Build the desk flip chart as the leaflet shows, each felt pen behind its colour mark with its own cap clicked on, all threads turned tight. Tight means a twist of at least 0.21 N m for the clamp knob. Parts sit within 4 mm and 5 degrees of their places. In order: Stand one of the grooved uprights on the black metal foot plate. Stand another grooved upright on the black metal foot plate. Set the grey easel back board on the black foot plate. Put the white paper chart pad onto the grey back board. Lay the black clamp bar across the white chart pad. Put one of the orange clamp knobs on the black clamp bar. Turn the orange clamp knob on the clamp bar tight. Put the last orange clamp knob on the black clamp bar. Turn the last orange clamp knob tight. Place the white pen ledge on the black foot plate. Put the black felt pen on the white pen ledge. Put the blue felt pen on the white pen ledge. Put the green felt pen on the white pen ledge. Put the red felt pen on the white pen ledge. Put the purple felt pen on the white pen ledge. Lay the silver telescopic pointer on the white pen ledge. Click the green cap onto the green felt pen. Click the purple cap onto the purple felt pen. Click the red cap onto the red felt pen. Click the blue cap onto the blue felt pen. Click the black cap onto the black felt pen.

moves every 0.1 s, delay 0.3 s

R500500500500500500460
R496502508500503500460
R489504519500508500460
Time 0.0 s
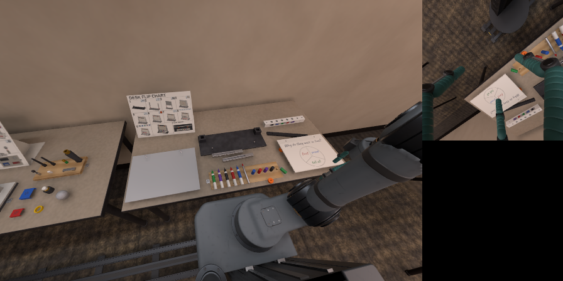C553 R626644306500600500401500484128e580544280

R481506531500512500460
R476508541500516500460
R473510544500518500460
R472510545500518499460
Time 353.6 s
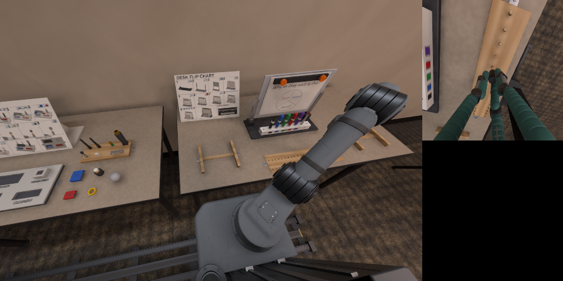C553 R644664356499600501594501465018e603565321

R472472522500500500500
R468468526
R465469528
R463472530501500501500
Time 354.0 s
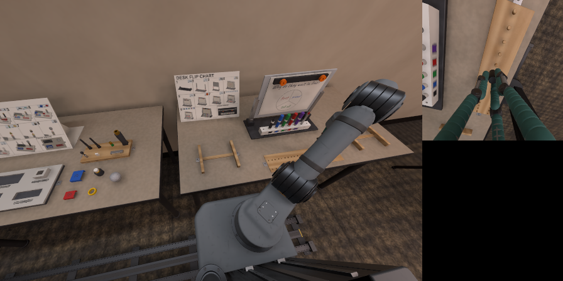C553 R638658360499600501594501465018e597562323

R461476532
R459481532
R458486534501500500500
R458491535
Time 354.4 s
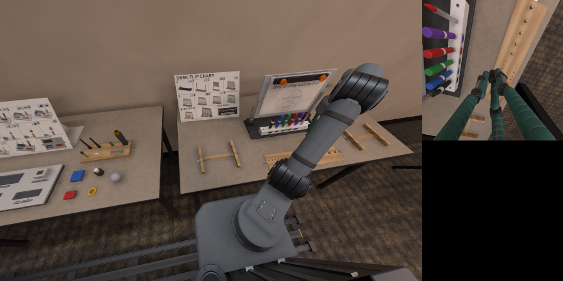C553 R625646371499600502593502465018e588558326

R457495534501500501500
R459500533
R466502528
R475503520501499500500
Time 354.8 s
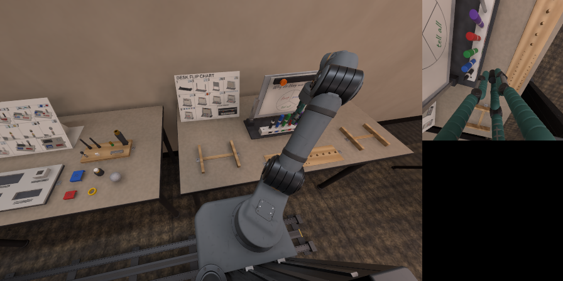C553 R604639388499600503593502465018e575558336

R487502510
R497500503
hold
R501500500
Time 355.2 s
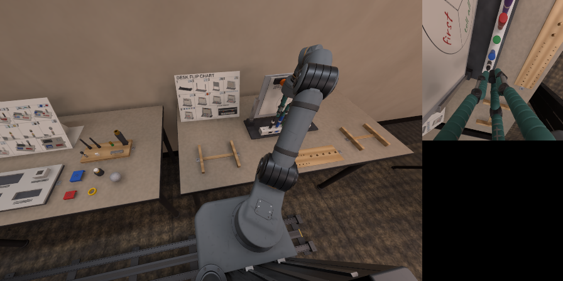C553 R592640398499600504594503465019e570560341

hold
hold
hold
R501500500
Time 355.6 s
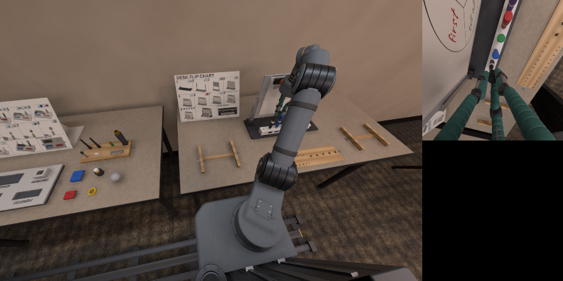C553 R591640399498600505594503465019e569560342

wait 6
R499508503
R499517505
R499521505501500500500
R500520502
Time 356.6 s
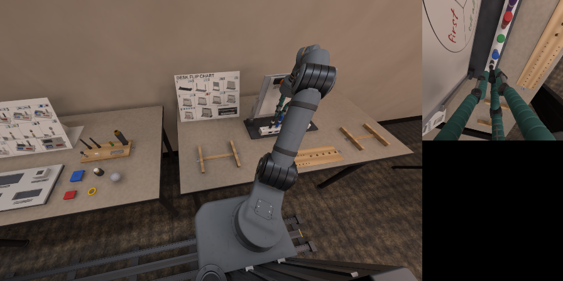C553 R591641400498600505594503465019e569561343

R500516500
R500512500
R499510500e503502500
R500508500e503502500
